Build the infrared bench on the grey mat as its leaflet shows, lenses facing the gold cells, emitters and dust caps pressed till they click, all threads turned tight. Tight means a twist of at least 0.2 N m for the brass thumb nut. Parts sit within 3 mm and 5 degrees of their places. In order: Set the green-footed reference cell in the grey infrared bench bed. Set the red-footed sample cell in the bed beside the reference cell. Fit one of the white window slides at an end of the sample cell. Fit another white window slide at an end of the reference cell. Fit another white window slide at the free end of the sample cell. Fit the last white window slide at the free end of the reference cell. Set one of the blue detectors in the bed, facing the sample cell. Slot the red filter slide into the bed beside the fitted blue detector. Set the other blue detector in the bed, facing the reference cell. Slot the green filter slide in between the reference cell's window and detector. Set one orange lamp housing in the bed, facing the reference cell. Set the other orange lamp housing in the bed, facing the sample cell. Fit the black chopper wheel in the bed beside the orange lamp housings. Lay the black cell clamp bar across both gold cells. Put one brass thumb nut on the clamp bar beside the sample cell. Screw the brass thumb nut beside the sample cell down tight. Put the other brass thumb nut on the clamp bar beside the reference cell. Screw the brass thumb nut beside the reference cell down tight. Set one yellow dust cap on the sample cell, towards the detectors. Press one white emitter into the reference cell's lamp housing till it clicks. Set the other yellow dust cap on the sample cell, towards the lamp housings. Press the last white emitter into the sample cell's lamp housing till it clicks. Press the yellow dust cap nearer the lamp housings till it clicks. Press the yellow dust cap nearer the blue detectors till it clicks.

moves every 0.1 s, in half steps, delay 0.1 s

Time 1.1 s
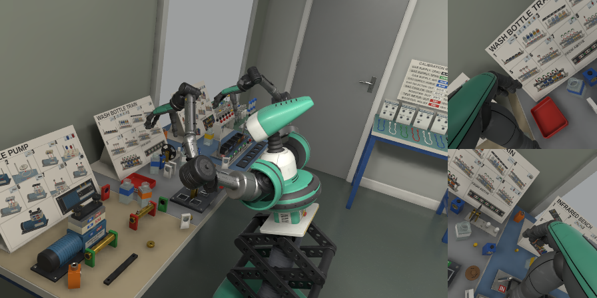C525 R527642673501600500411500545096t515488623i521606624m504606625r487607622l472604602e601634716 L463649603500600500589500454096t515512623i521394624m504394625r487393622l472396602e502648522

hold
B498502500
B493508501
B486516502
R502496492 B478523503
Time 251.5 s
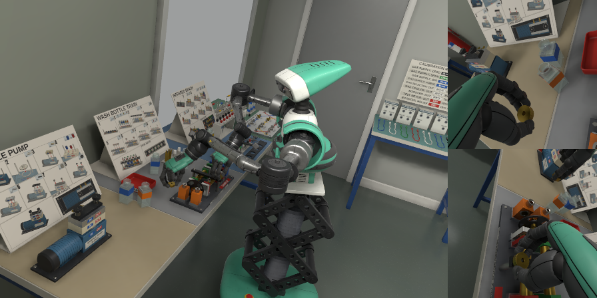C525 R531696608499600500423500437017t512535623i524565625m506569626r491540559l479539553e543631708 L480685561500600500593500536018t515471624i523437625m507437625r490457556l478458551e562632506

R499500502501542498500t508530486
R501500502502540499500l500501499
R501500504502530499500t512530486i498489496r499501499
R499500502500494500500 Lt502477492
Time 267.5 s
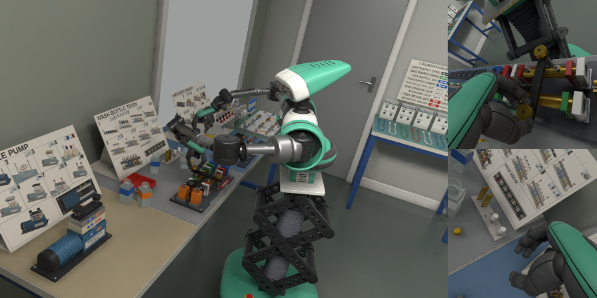C525 R502684702501600500401501487029t515525624i524568626m506569625r490541566l479539560e597631753 L500696621500600500401500484020t515469624i525435625m506434626r489457556l478458551e524637556

Lt500502500i500498500m500498500
hold
hold
L502498501498478499500t500502500m500501500r500501502l500500502
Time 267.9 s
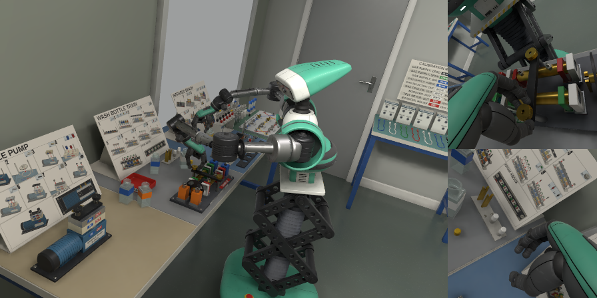C525 R502685702501600500401501487029t515525624i524568626m506569625r490541566l479539560e597631753 L500696620500600501400500490024t515471624i525433625m506432626r489457556l478458551e524637556

L502498501498450499500i499500500m500501499r500502506l500501504
L501500498500420500500t500502500r500501504l501502506e520500433
L501500496500398500500r501503504l501501503
L502498494502388499500r501502503l500500502e543492400
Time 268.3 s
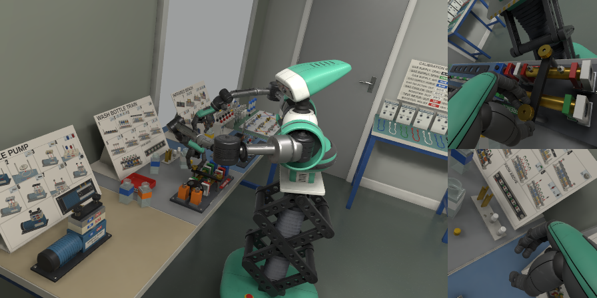C525 R502685702501600500401501487029t515525624i524568626m506569625r490541566l479539560e597630753 L500696621500600499413499450025t515473624i524433625m506433625r490459561l478460556e528637544

L501498496502384499500r500501503l500500502
L501498498502386501500
L502500499502390501500m501501500r500500502l501501502e551476428
L502498501502402501500r500499501
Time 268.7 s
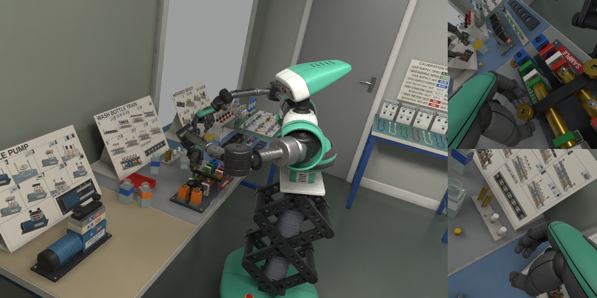C525 R502684702501600500401501487029t515525624i524568626m506569625r490541566l479539560e597631753 L501696620501600499488499401026t515473624i524432626m506432625r490460564l478460558e538634526

L502498501502414501500r500499501
L502498501502422501500
L502500501500424500500
L502500501500424500500m499501500
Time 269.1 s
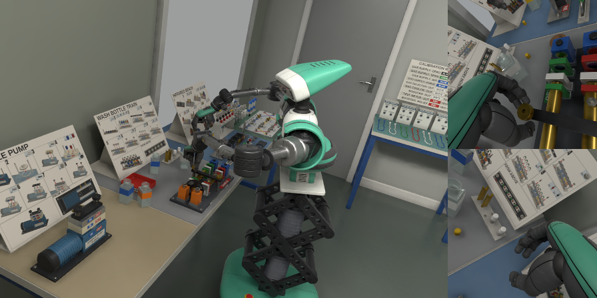C525 R502685702501600500401501487029t515525624i524568626m506569625r490541566l479539560e597630753 L501695620501600500539500408026t515473624i524432625m507432625r490460565l479461559e542629521

L502500501500420500500
L502498501500412500500
L499498502499402502500
L499500504499392502500
